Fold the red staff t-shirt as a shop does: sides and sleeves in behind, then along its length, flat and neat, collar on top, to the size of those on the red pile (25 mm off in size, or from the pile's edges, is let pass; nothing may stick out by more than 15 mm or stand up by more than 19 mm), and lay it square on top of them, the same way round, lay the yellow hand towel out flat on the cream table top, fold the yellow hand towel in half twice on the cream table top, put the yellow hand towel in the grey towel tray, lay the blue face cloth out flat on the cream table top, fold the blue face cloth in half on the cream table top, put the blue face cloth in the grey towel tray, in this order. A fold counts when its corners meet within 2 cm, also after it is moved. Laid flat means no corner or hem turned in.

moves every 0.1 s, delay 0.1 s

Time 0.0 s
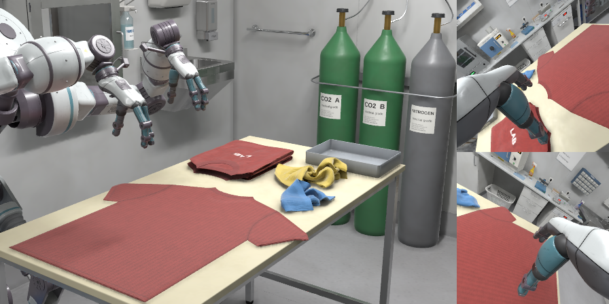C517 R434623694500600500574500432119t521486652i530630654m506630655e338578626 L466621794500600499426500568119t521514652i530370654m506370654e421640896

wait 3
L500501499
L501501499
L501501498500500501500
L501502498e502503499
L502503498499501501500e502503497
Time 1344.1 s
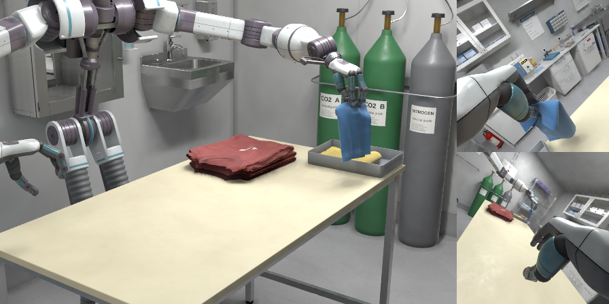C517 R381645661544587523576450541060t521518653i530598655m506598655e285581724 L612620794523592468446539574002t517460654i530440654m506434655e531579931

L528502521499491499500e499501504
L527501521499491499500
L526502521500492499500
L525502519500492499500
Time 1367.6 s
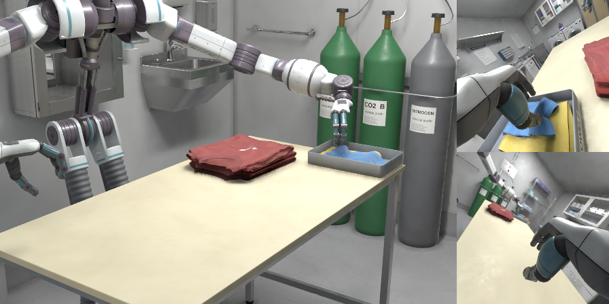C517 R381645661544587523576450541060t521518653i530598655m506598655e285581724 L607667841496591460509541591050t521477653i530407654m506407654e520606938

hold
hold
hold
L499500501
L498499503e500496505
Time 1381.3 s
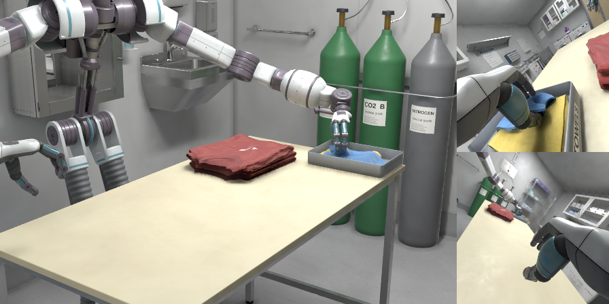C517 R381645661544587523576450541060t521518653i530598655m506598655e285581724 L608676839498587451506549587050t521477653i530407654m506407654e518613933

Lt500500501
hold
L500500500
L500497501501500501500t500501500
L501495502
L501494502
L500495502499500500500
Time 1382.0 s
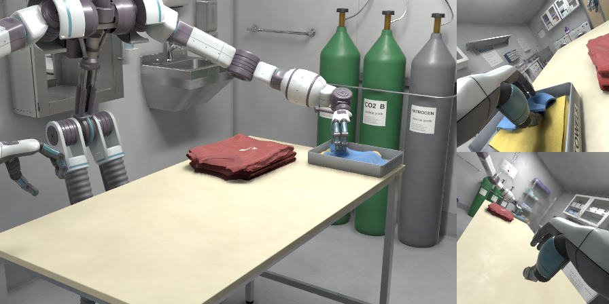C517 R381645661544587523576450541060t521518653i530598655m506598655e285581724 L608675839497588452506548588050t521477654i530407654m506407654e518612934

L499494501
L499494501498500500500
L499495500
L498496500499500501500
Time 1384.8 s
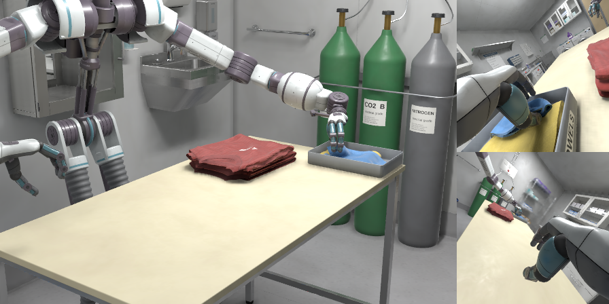C517 R381645661544587523576450541060t521518653i530598655m506598655e285581724 L603675836496584446505554584049t521476653i530407654m506407654e516616935

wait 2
Lt500502500
L500500501
L500500502
L500501504
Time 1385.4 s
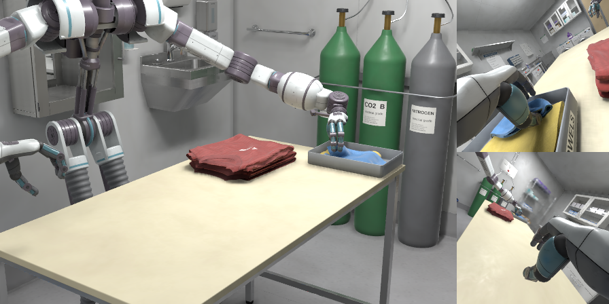C517 R381645661544587523576450541060t521518653i530598655m506598655e285581724 L603675836496584446505554584050t521477653i530407654m506407654e516615936

L500501505
L500500506
L500500506
L500500506
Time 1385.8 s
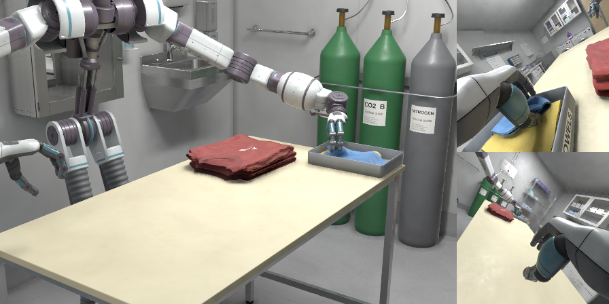C517 R381645661544587523576450541060t521518653i530598655m506598655e285581724 L603675838496584446505554584050t521478653i530407654m506407654e515615937

L500500506
L500500506
L500501505
L500501503
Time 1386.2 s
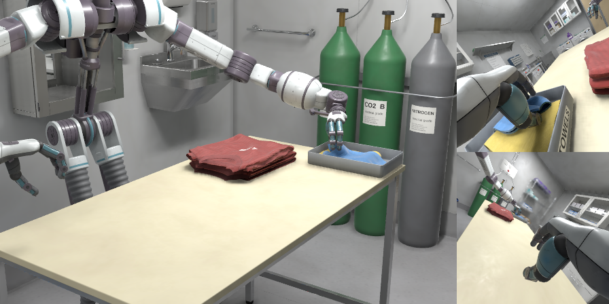C517 R381645661544587523576450541060t521518653i530598655m506598655e285581724 L603675841496584446505554584050t521478653i530407654m506407654e515615938

L500500501
hold
L500500500
hold
L500499501
L500498503
L500497505t500500501
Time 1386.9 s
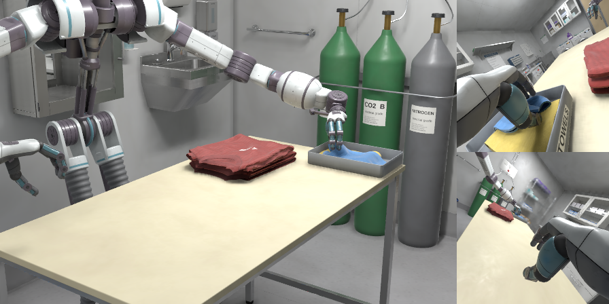C517 R381645661544587523576450541060t521518653i530598655m506598655e285581724 L603675841496584446505554584050t521478653i530407654m506407654e515615939

L500497505
L501497505
L502497505t500499499
L502497505501500500500
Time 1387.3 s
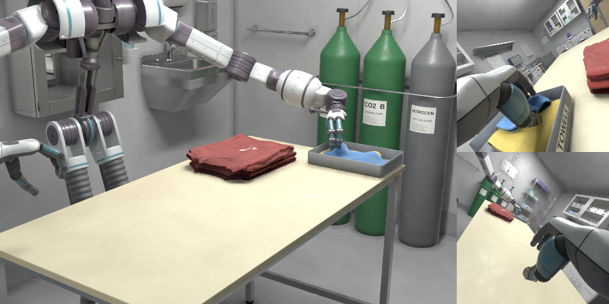C517 R381645661544587523576450541060t521518653i530598655m506598655e285581724 L603674844496584446505554584050t521478654i530407654m506407654e514614941

L502497504
L502497504
L502497504501500500500
L503497504
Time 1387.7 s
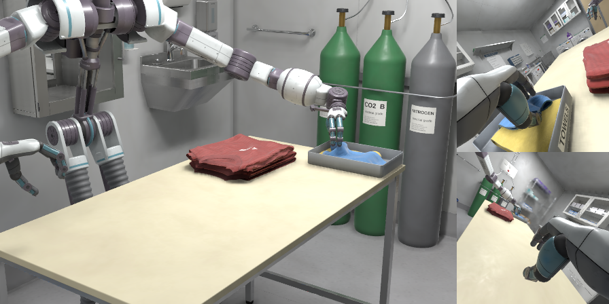C517 R381645661544587523576450541060t521518653i530598655m506598655e285581724 L604673846496584447505554584049t521477653i530407654m506407654e515613942

L503497503
L502497503501500500500
L503497504
L503497504
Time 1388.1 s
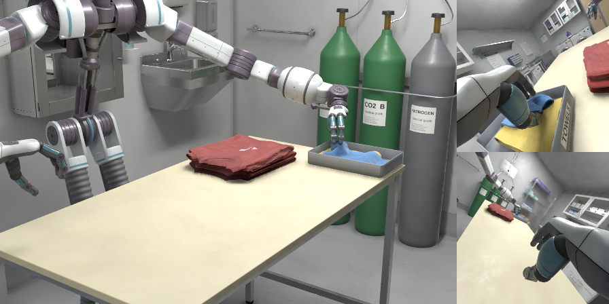C517 R381645661544587523576450541060t521518653i530598655m506598655e285581724 L605671847497585448505552585049t521477653i530407654m506407654e515612942

L503497503
L504497503501500500500
L504497503
L504498503
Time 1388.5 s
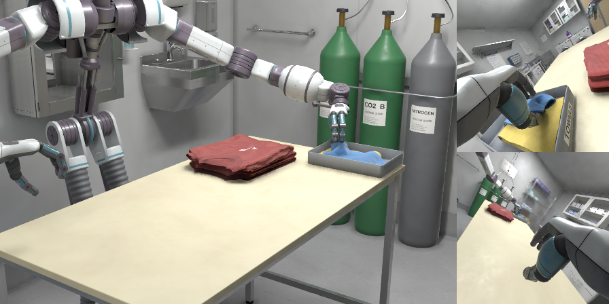C517 R381645661544587523576450541060t521518653i530598655m506598655e285581724 L607670849497586449505552586049t521477653i530407654m506407654e516611942

L505498503
L505497502501500500500
L504497502
L504498503
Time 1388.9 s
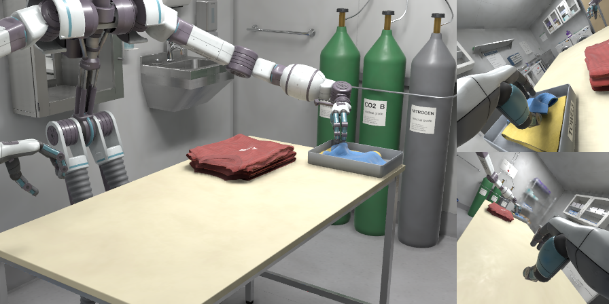C517 R381645661544587523576450541060t521518653i530598655m506598655e285581724 L609669850497586449505551586049t521477653i530407654m506407654e517610941

L504498503
L505498501501500499500
L505498501
L505498501
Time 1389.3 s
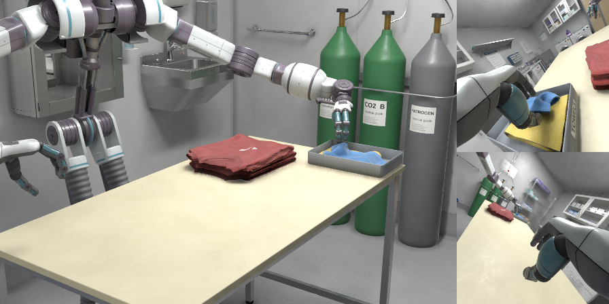C517 R381645661544587523576450541060t521518653i530598655m506598655e285581724 L611668851497587450506550586049t521477653i530407654m506407654e518609939

L505498501
L506498501501500500500
L506498501
L506498501
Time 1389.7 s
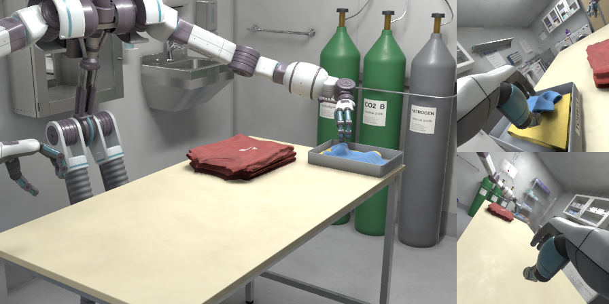C517 R381645661544587523576450541060t521518653i530598655m506598655e285581724 L613667852497587451506550587049t521477653i530407654m506407654e519609937

L505499501501500500500
L505499500
L506499499501500500500
L506500499
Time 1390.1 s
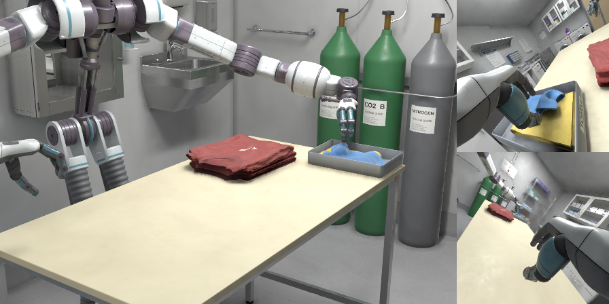C517 R381645661544587523576450541060t521518653i530598655m506598655e285581724 L616666852497587451506549587049t521477653i530407654m506407654e521607933

L506499499501500500500
L504499499
L502500500501500500500
hold
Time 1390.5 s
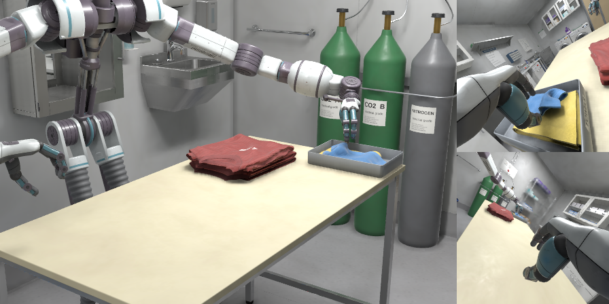C517 R381645661544587523576450541060t521518653i530598655m506598655e285581724 L618666851497588452506548588049t521477653i530407654m506407654e522607930

hold
Li500499500
L499499499501502500500t500497500i500503500m500503500
L498497498502503500500t500493500i500507500m500507500
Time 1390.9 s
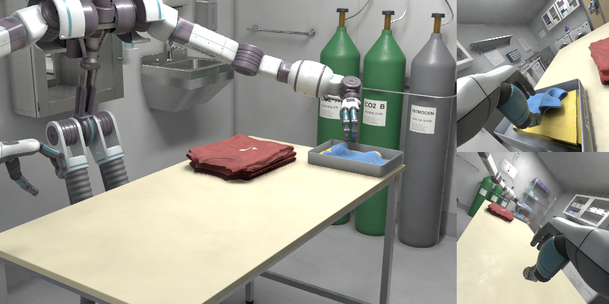C517 R381645661544587523576450541060t521518653i530598655m506598655e285581724 L618666852497588453506547588049t521477653i530407654m506407654e522606930

L497495496502506499500t500495500i500510500m500504500
L495494495503508499500t500497500i500504500m500504500
L494493492505510499500t500497500i500503500m500504500
L492493492506511499500m500504500
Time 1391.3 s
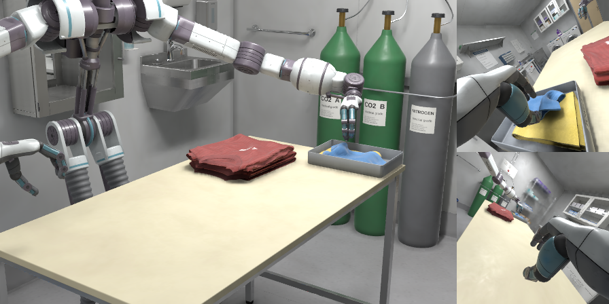C517 R381645661544587523576450541060t521518653i530598655m506598655e285581724 L616664850494590457515543589037t522471653i530415654m506413654e524604927

L492493491506512499500t500496500
L492494492506513499500i500502500
L491495490505513499500t499500500i500500501
L491496491505512499500t500499500i500501500
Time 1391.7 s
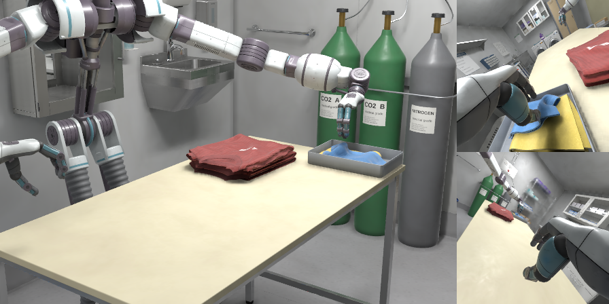C517 R381645661544587523576450541060t521518653i530598655m506598655e285581724 L612662847488593466532536588030t522468653i530417654m506416654e527599918

L491498490505511498500t500493499i500504499m500503500e506489482
L490500490504511498500t500499500i500500499m500501500
L488501489504512498500i500499500
L486503487505513497500
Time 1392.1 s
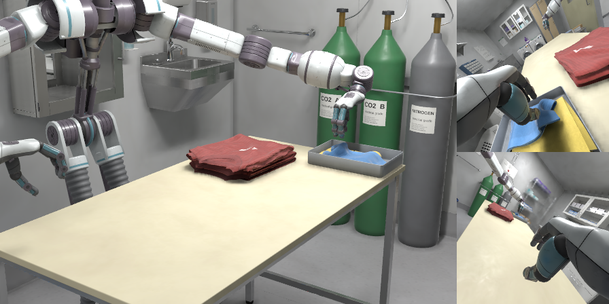C517 R381645661544587523576450541060t521518653i530598655m506598655e285581724 L608661843486596474548529583026t521465653i530418654m506418654e529595910

L487502486505512497500m500499500
L486503486504512497500
L488503488504511497500
L489503490504509498500
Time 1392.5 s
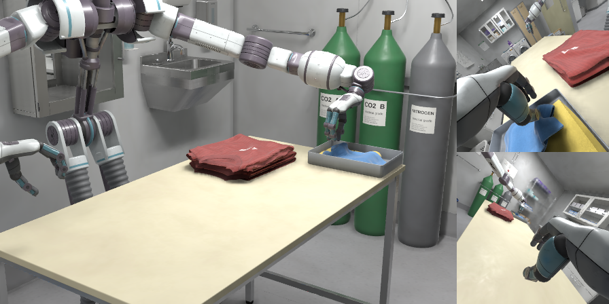C517 R381645661544587523576450541060t521518653i530598655m506598655e285581724 L602663837487598483564521574029t521467653i530417654m506417654e530595904

L492501492502506499500
L495501495501504499500
L497501498501502500500
hold
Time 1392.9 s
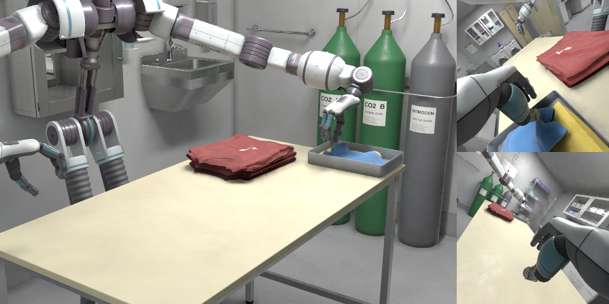C517 R381645661544587523576450541060t521518653i530598655m506598655e285581724 L599663835488599487570517569029t521467653i530417654m506417654e530595902

hold
hold
L500502500500501499500t500497500i500502500m500503500
L500504501501502499500t500496500i500504500m500504500
L499507503502503498500t500496500m500504500
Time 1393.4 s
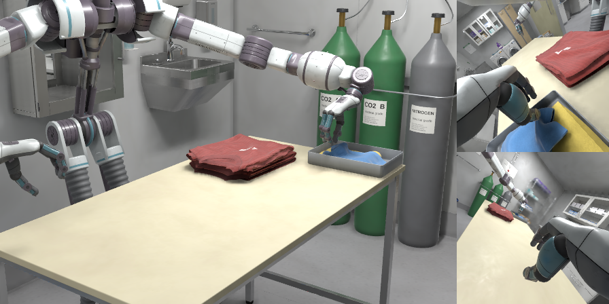C517 R381645661544587523576450541060t521518653i530598655m506598655e285581724 L599664835488599488571516568026t521465653i530418654m506418654e530595902

L499508504502504497500t500496500i500504500m500504500
L499510504503504497500t500501500i500499500m500499500
L498509503503504497500t500496499i500502500m500501500
L498508503502503498500t500499500i500501500
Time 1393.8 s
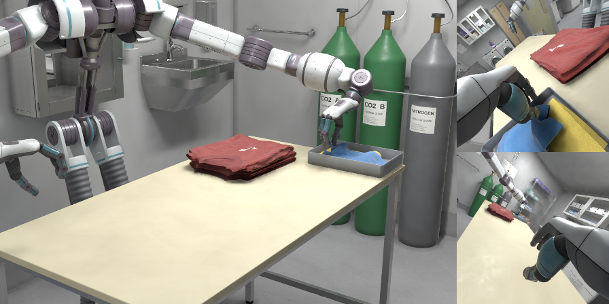C517 R381645661544587523576450541060t521518653i530598655m506598655e285581724 L598668836492599493575511565021t521462653i530421654m506421654e530595901

L499505503501502499500t500500501i500501500m499500500
Lt500495499i500504499m500502499
Lt500499500i500501500m500501500
L500500500t500498499
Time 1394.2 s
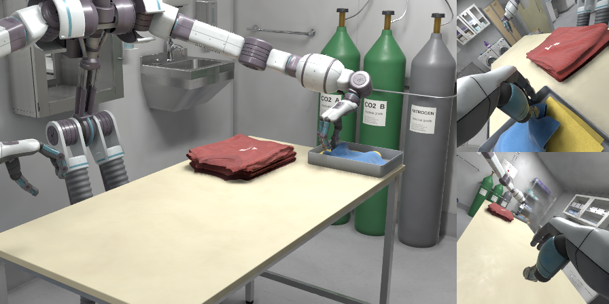C517 R381645661544587523576450541060t521518653i530598655m506598655e285581724 L598670837493600494577509563015t522459653i530424654m506423654e529596901

Lt501494498i500503499m500501499
L500501500t500502500i500499500m500499500
L500503500t500498500i500502500m500501500
L500504501t500493499i500505499m500503500
L500505501501500499500t501487496i500509497m500505498
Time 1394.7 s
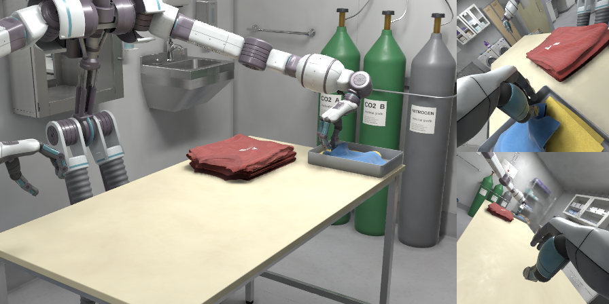C517 R381645661544587523576450541060t521518653i530598655m506598655e285581724 L598670837493600494577509563013t522457652i530425654m506423654e529596901

L500505501t499505502i500497501m500500501
L500506501i500494502
L500506500t499510503
L500506500
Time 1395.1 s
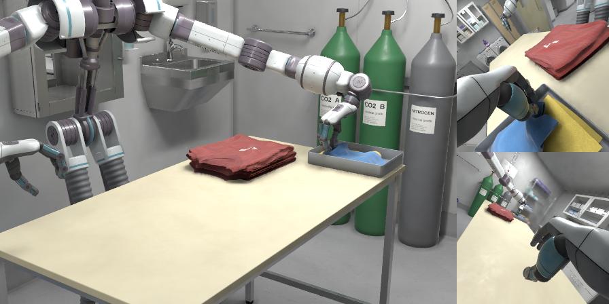C517 R381645661544587523576450541060t521518653i530598655m506598655e285581724 L598673838494600495577508563010t521456653i530426654m506425654e529597901

L500505500
L500505500
L500506500
L500506500
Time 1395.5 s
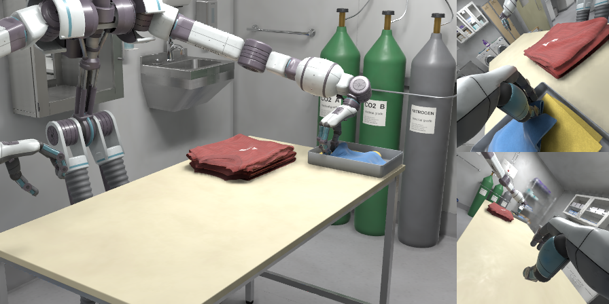C517 R381645661544587523576450541060t521518653i530598655m506598655e285581724 L598675838494600495577508563014t521460653i530425654m506424655e529598899

L500505499
L500504499
L500504500
L500504501
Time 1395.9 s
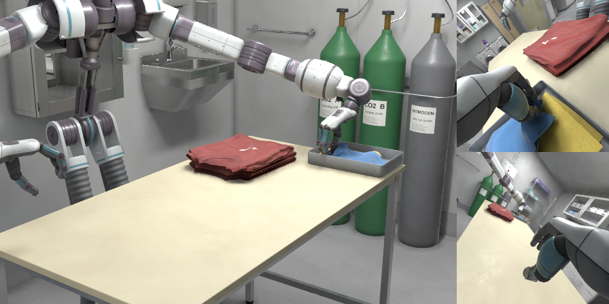C517 R381645661544587523576450541060t521518653i530598655m506598655e285581724 L598677838494600495577508563014t521460653i530425654m506425655e528598897

L500499500
hold
hold
hold
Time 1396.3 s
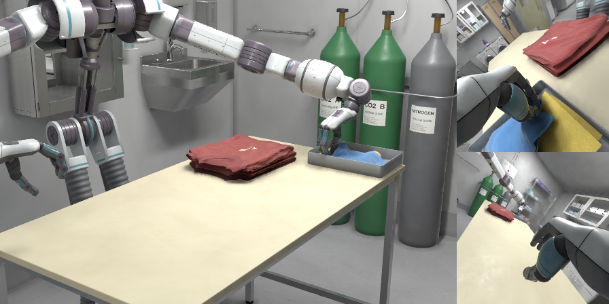C517 R381645661544587523576450541060t521518653i530598655m506598655e285581724 L598677838494600495577508563014t521459653i530425654m506425655e528598898

hold
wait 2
L500501500502499498500
L498501500504499495500
L497502500505500494500
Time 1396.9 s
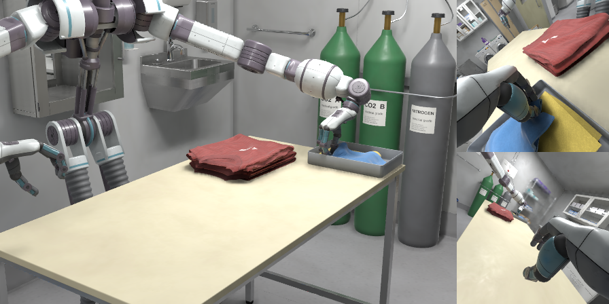C517 R381645661544587523576450541060t521518653i530598655m506598655e285581724 L598678838497600498577503564014t521459653i530425654m506425654e528599901

L498502500505500493500
L499502498505500494500
L498502499504500495500
L498502498502500496500m500498500
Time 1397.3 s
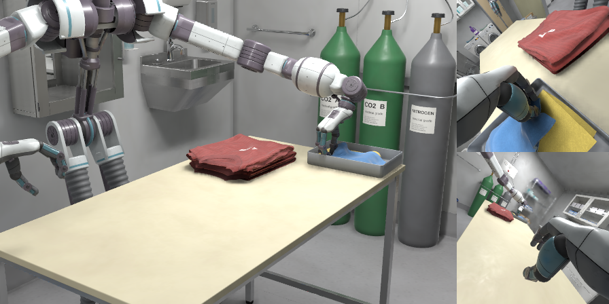C517 R381645661544587523576450541060t521518653i530598655m506598655e285581724 L598678838505600505577493564014t521459653i530424654m506426654e528599906

hold
hold
Lm500497501
hold
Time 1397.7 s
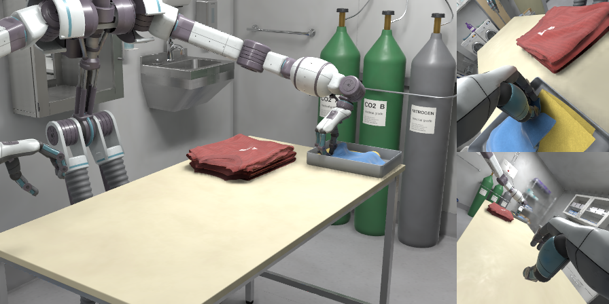C517 R381645661544587523576450541060t521518653i530598655m506598655e285581724 L597678838508600506576490564014t521459653i530424654m506425654e528599909

L500500500501501500500t500496500i500502500m500501501
L501500500502501500500t500494500i500504500m500504501
Lt500494500i500505500m500505500
Lt500494500i500505500m500506500
Lt500494500i500505500m500506500
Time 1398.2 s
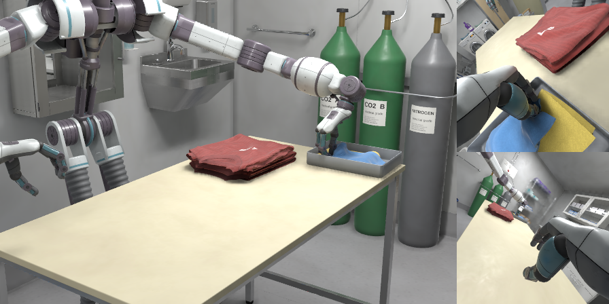C517 R381645661544587523576450541060t521518653i530598655m506598655e285581724 L598678838508599507577489563005t521454654i530428655m506429655e528599908

Lt500494500i500506500m500506500
Lt500494499i500506499m500506499
L500501500t500494499i500507499m500506499
Li500506499m500505499
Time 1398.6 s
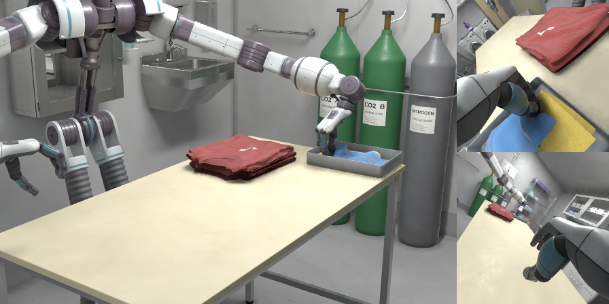C517 R381645661544587523576450541060t521518653i530598655m506598655e285581724 L598678838508599507577489563000t521449654i530433655m506434655e528599908

Lt500497499i500504499m500501499
Lt501491497i499506498m500503498
Lt502484494i499509496m500505497
Lt503481493i499511495m501507497
hold
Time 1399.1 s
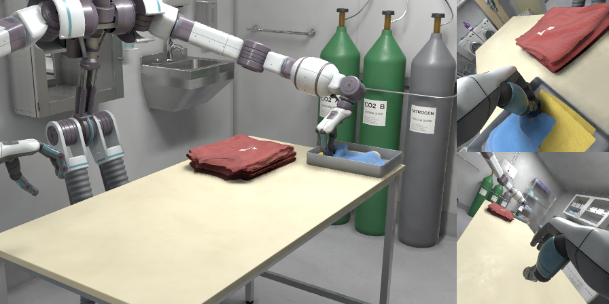C517 R381645661544587523576450541060t521518653i530598655m506598655e285581724 L598678838508599507577489563000t520447653i530436655m506438654e528599908

Lt503483494
Lm500504498
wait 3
L500501500499500501500
L500502501498500502500
L499502501498500502500
